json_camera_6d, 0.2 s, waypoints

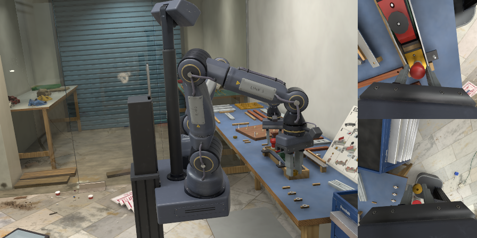R 356 160 1048, 7 97 24, -89 17 -42, 25. L 488 117 1742, 7 97 24, -95 -1 31, 44. Base. Camera 1499, -6 -97 -24
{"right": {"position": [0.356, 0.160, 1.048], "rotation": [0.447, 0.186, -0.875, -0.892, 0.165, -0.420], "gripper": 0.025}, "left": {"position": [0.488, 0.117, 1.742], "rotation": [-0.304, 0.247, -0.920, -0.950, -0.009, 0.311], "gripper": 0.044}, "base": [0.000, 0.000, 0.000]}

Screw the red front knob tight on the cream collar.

{"right": {"position": [0.356, 0.159, 1.049], "rotation": [0.447, 0.185, -0.875, -0.892, 0.166, -0.420], "gripper": 0.000}, "left": {"position": [0.487, 0.086, 1.737], "rotation": [-0.298, 0.246, -0.922, -0.952, -0.007, 0.305], "gripper": 0.044}, "base": [-0.001, 0.000, -0.001]}
